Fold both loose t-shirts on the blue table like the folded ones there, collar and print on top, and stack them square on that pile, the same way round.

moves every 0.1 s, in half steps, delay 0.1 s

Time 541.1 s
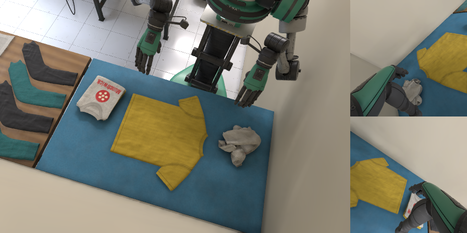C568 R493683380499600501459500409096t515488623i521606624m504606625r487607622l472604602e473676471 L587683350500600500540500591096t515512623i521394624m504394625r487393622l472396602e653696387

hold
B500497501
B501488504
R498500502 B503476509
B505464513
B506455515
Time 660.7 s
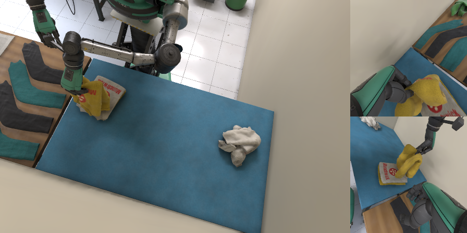C568 R383703418500600500532500405046t515516624i521577625m504577625r487577622l472579609e349658520 L419695353510598519544479587000t513463625i520449626m503449626r487453622l472451609e507667373

L489498480
L489498480
L489498478
L489498476
L487498476
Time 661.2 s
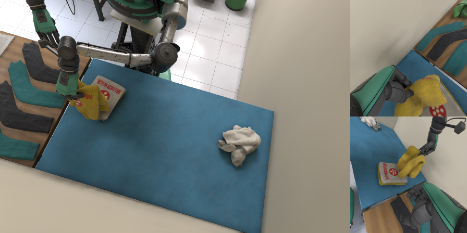C568 R383703418500600500532500405046t515516624i521577625m504577625r487577622l472579609e349658520 L415695347509598518544479587000t513463625i520449626m503449626r487453622l472451609e503666374

L487498476
L487498476498500502500
L487498476
L487500476
L487500476
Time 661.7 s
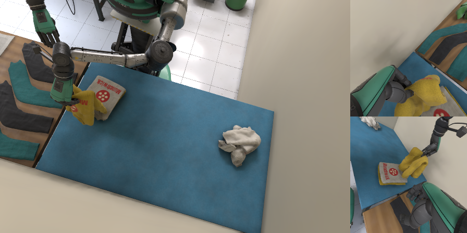C568 R383703418500600500532500405046t515516624i521577625m504577625r487577622l472579609e349658520 L412695341509598518544480587000t513463625i520449626m503449626r487453622l472451609e499665375

L487498476
L487498476
L487500476498500502500
L487502474
L486502472
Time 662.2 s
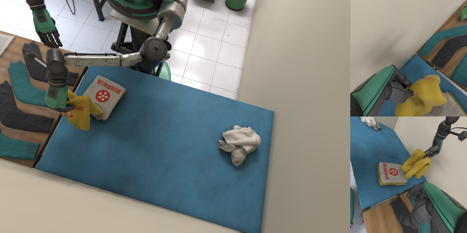C568 R382703418500600500532500405046t515516624i521577625m504577625r487577622l472579609e349658520 L408695334508598517545481587000t513463625i520449626m503449626r487453622l472451609e494664376

L486504470498500500500
L484506469
L486508474
L487510476498500502500
L491512481
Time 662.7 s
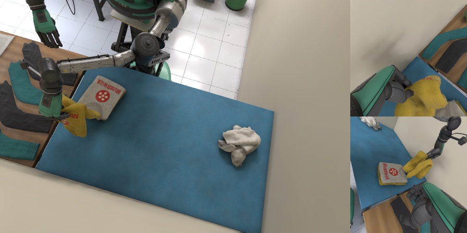C568 R382703418500600500532500405046t515516624i521577625m504577625r487577622l472579609e349658520 L404697327509598516545481587000t513463625i520449626m503449626r487453622l472451609e486661379

L494512485
L497512492
L500514498
L501518504
L503520506
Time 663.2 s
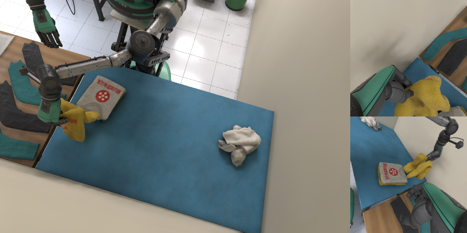C568 R382703418500600500532500405046t515516624i521577625m504577625r487577622l472579609e349658520 L403700323508598516545482588000t513463625i520449626m503449626r487453622l472451609e482662381

L505518509
L507516511
L506512513498500500500e523508491
L508506515498500502500
L509502519498500502500
